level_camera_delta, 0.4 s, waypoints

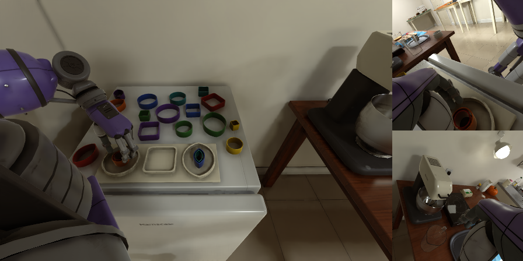R 408 -26 0, 0 100 0, 76 0 65, 96, tips 15 -12 123, 21 106 124, 4 106 125, -13 107 122. L -212 356 272, -7 98 -16, -91 0 42, 46, tips 15 -16 125, 24 -77 126, 7 -77 125, -10 -42 58. Base. Head 50 45. Camera 401, 0 70 71, 100 0 0

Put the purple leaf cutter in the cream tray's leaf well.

R500500500 L487481535502487499503t500502500i500498500m500498500r500501506 B500500500 E499500
